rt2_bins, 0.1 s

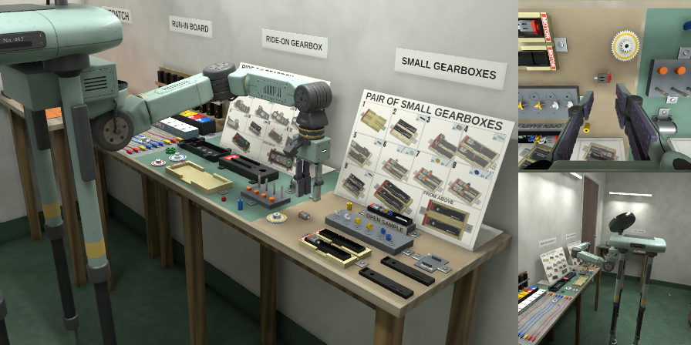R 583 -380 69, 0 0 -100, 1 100 0, 36. Base. Camera -325 -1261 628, 60 71 -37, 76 -65 -1

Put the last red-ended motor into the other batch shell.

0 124 127 122 128 128 128 179 128 128 128
